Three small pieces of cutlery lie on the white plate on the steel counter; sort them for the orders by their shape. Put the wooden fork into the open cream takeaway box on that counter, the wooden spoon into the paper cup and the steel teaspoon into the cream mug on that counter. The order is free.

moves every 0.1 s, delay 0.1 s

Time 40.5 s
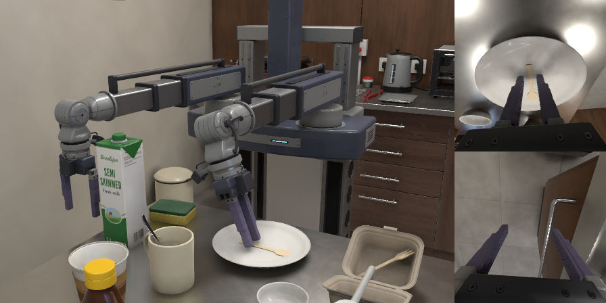C517 R408620520500600500587500450080e422558540 L510616470532593481550500587023e504558503

hold
R500500501
R500501501 L500501501
R500502500 L500502501
R500502500
hold
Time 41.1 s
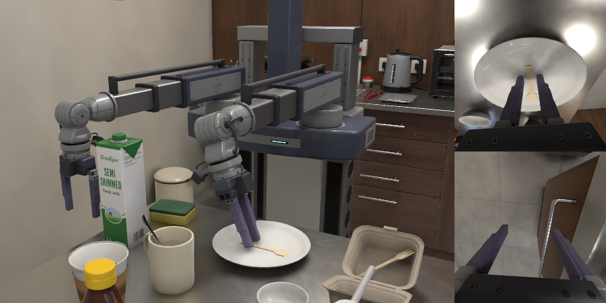C517 R408621520500600500587500450080e422558540 L510617470532593481550500587023e504558503

hold
L501500500500500500477
hold
hold
hold
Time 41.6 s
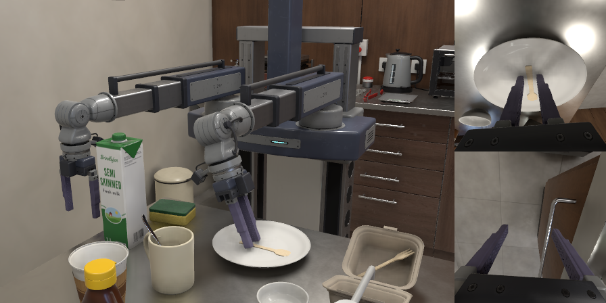C517 R408621520500600500587500450080e422558540 L510617470532593481550500587019e504558503

L500500499
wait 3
R500499500 L500499499
R500495500e500496500 L500495499e500496500
R500489500e500490500 L500489499e500490499
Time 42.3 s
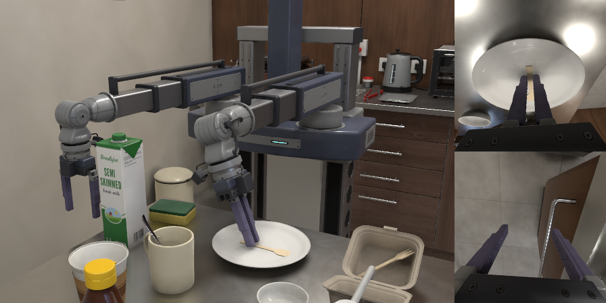C517 R408621520500600500587500450080e422558540 L510617470532593481550500587010e504558503

R501482500e500483500 L500482500e500483500
R501476500e500479500 L500476500e499479500
R500472500e500477500 L500472500e497477501
R500469500e500477500 L501469501e497477502
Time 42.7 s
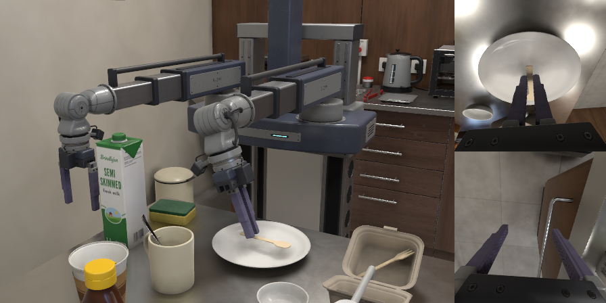C517 R408616520500600500587500450080e422552540 L510612470532593481550500587010e504552503

R500470501e500477500 L501471501e498477502
R501470501e500478500 L500471501e499478501
R500469500e500478500 L500471500e499478500
R500470500e500478500 L500472500e499478500
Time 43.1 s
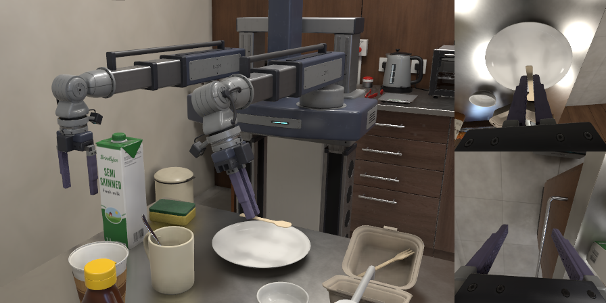C517 R408605520500600500587500450080e422542541 L510600470533592480550500587010e503542503

R500470500e500478500 L501471500e500478500
R501469501e500478500 L501471500e500478500
R501470501e500478500 L501472500e500478500
R500470500e500478500 L500472501e499478500
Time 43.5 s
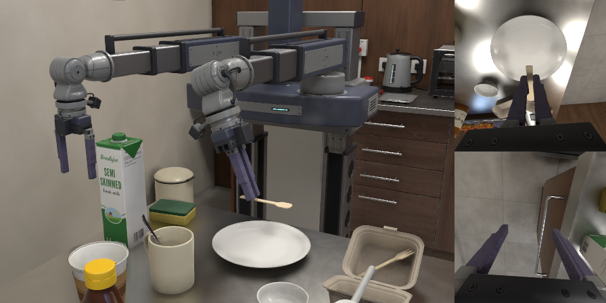C517 R408595520500600500587500450080e422532540 L510590470534592480550500587010e503532503

R500470500e500478500 L500472501e499478501
R500472500e500478500 L500473500e500478500
R500475501e500478500 L501477500e502478499
R501482501e500483500 L501483500e502483499
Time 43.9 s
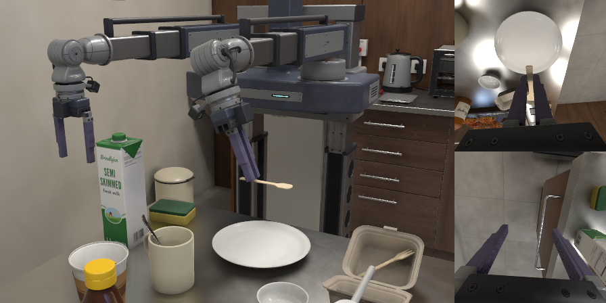C517 R408585520500600500587500450080e422522540 L510580470533592481550500587010e503522503

R501491500e500492500 L500492501e501492500
R500498500
hold
hold
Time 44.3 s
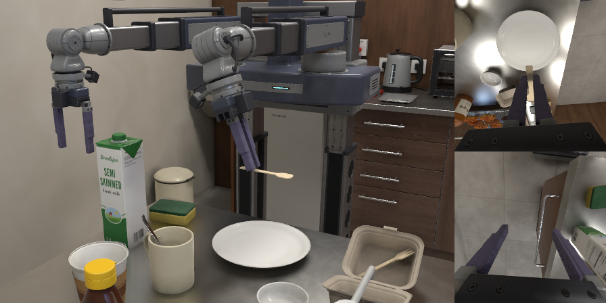C517 R408580520500600500587500450080e422517540 L510576470532593481550500587010e504517503

L501499500
L500499500
L493502494501498503500
L483505487501496508500
L475507479502493513500
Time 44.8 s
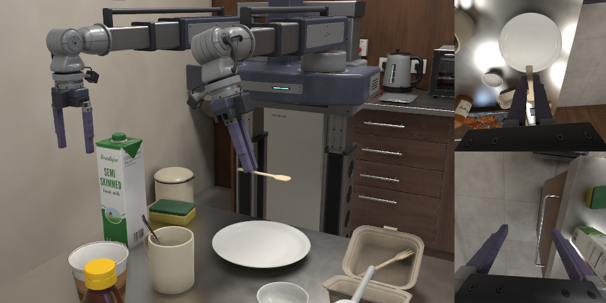C517 R408580520500600500587500450080e422517540 L509576469530594482549501587010e504517501

L469507474503492516500
L466506472503491517500
L465504472503491517500
L466502472503491517500
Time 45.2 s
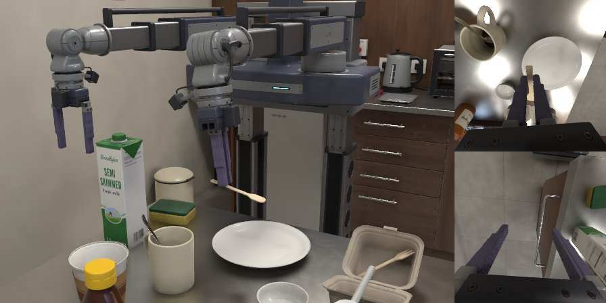C517 R408580520500600500587500450080e422517540 L494580457509599489536507593010e502517488

L465499472502491518500
L465497472502491518500
L466495471503491517500
L465492471503491517500
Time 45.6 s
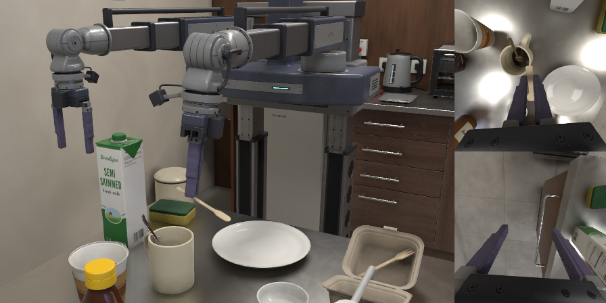C517 R408580520500600500587500450080e422517540 L481580446488599492523510597010e501517473

L465490471503491518500
L466488472502491518500
L466485471502491517500
L466483471503491517500
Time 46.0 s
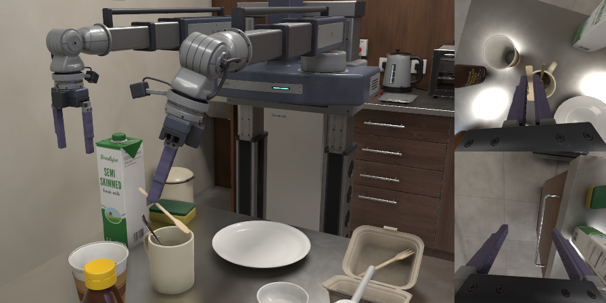C517 R408580520500600500587500450080e422517540 L466576434464593494507509599010e499517460

L466481471503491518500
L466479471503490518500
L467478471502491517500
L473481477502493514500
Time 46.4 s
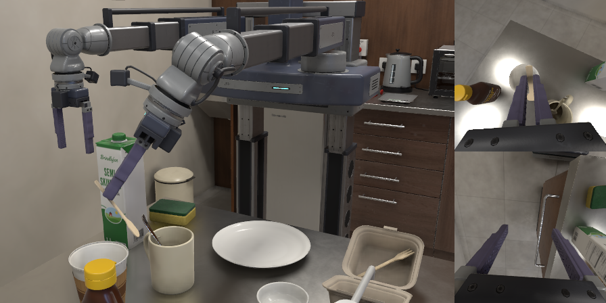C517 R408580520500600500587500450080e422517540 L449568419441580491489504599010e497517449

L480484483501494511500
L490490491500497506500
hold
L500498501500500501500
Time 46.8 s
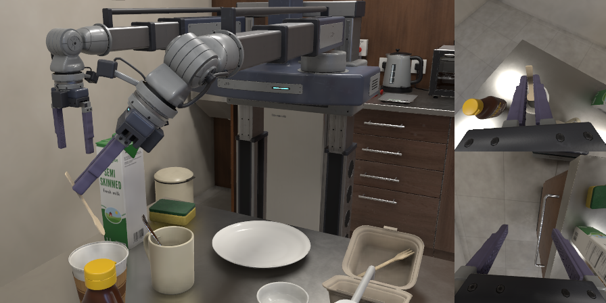C517 R408580520500600500587500450080e422517540 L442563413432572488483500599010e495517443

hold
hold
R501502501 L501502501
R501507501e500509500 L501507500e500509500
R501514500e500515500 L501514500e500515500
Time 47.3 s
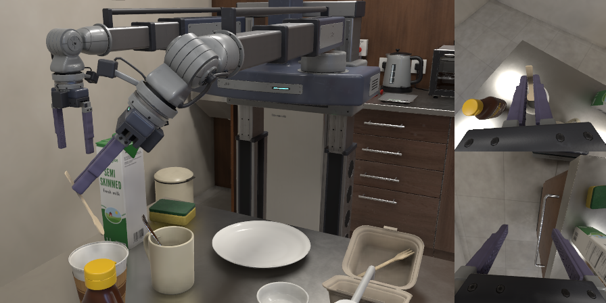C517 R408581520500600500587500450080e422518541 L442563413432572488483500598010e495518443

R500520500e500520500 L500520501e499520500
R500526501e500522500 L500526501e497522500
R500529501e500523500 L500529501e496523499
R500527501e500522500 L501526501e498522500
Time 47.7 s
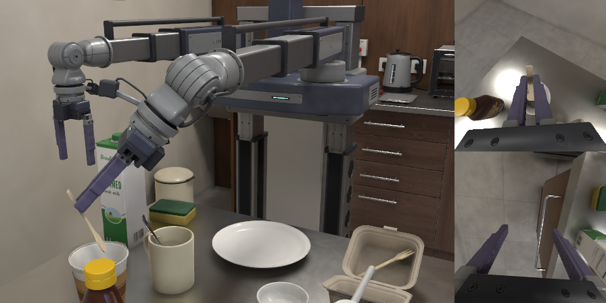C517 R408589520500600500587500450080e422526540 L442571413432572488483500598010e495526443

R500528501e500522500 L501525501e499522500
R501528501e500522500 L501524500e499522500
R501528501e500522500 L500524500e499522500
R501528500e500522500 L500524501e499522500
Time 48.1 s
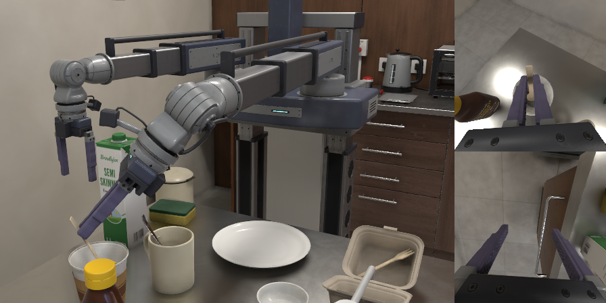C517 R408599520500600500587500450080e422536541 L442582413433573488483500598010e495536443

R500527500e500522500 L501524501e499522501
R500527501e500522500 L501524501e500522501
R500526501e500522500 L501523501e500522500
R500521501e500522500 L500518501e502522501
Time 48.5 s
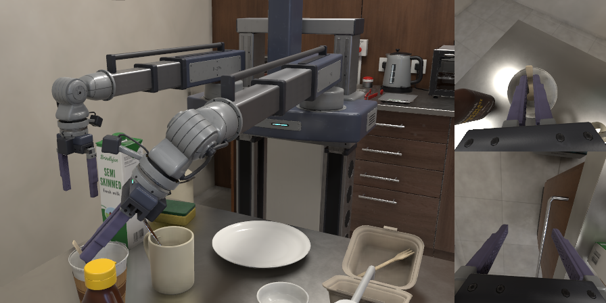C517 R408609520500600500587500450080e422546540 L442592413433573488483500598010e495546443

R501514500e500515500 L500511500e502515501
hold
hold
L501498501
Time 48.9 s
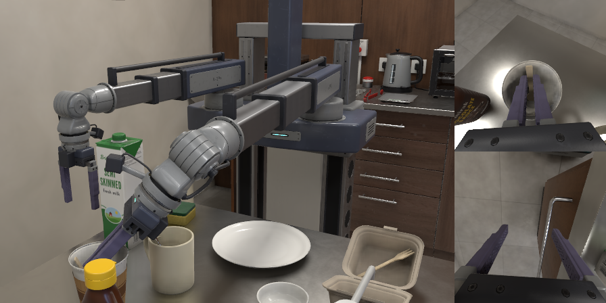C517 R408615520500600500587500450080e422552540 L442598413431572488483500598010e495552443

hold
R500499501
L500499501500500500510
hold
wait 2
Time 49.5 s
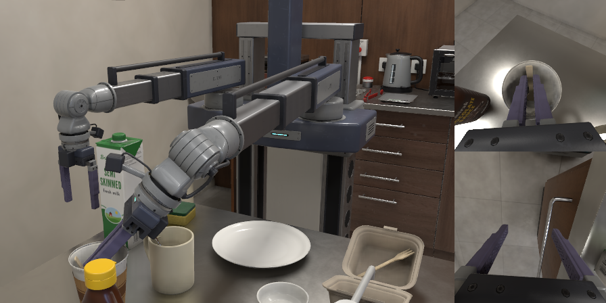C517 R408615520500600500587500450080e422552540 L442598413432572488483500598010e495552443

hold
hold
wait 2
R500498501 L501497501
R500493501e500494500 L501493501e500494501
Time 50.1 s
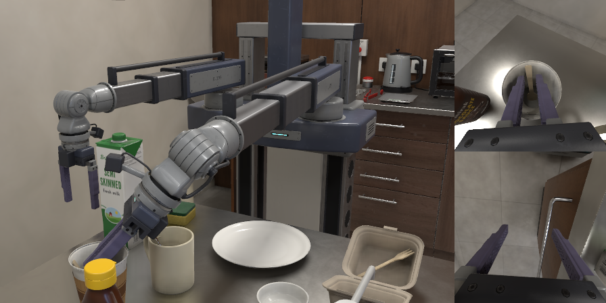C517 R408615520500600500587500450080e422552540 L442598413432572488483500599020e495552443

R501485501e500486500 L501485500e500486500
R501477500e500480500 L500477500e500480500
R501471500e500477500 L500471501e502477501
R500470501e500477500 L501470501e503477502
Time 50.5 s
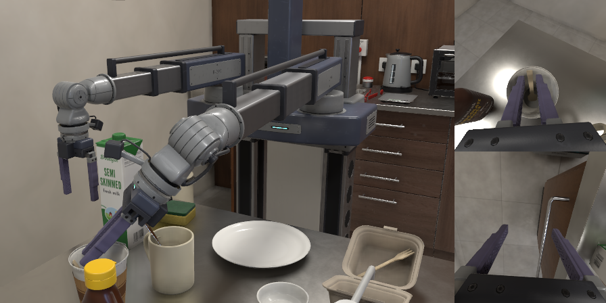C517 R408609520500600500587500450080e422547540 L442591413431572488483500599020e495547443

R500470501e500478500 L501471501e503478501
R500470501e500478500 L500473501e501478501
R500471501e500478500 L500474501e500478501
R500474501e500478500 L500477501e498478500
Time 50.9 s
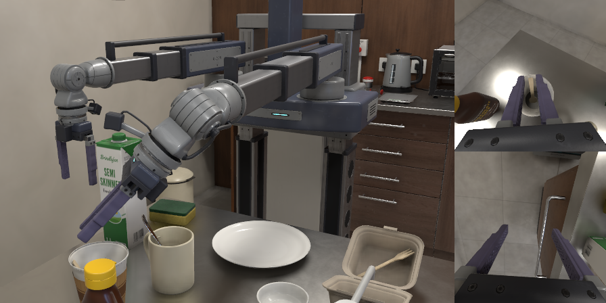C517 R408600520500600500587500450080e422537540 L442582413430571488483500598020e496537443

R501481501e500482500 L500484501e497482500
hold
hold
R500500500
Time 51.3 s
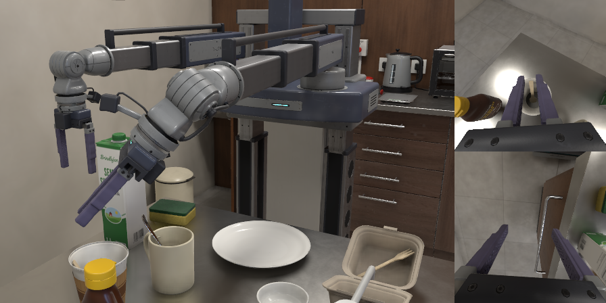C517 R408593520500600500587500450080e422530541 L442575413432572488483500599020e495530443

hold
hold
hold
hold
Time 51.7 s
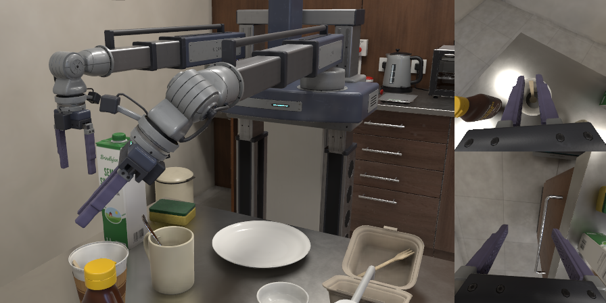C517 R408593520500600500587500450080e422530540 L442575413432572488483500599020e495530443

hold
hold
hold
hold
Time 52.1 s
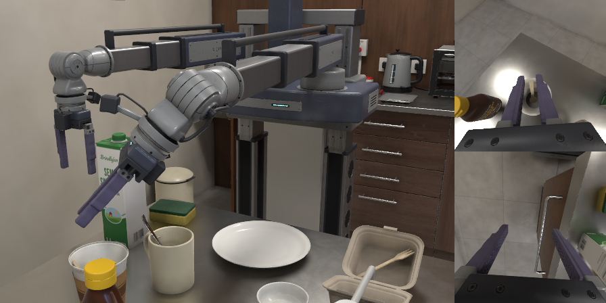C517 R408593520500600500587500450080e422530540 L442575413432572488483500598020e495530443

done
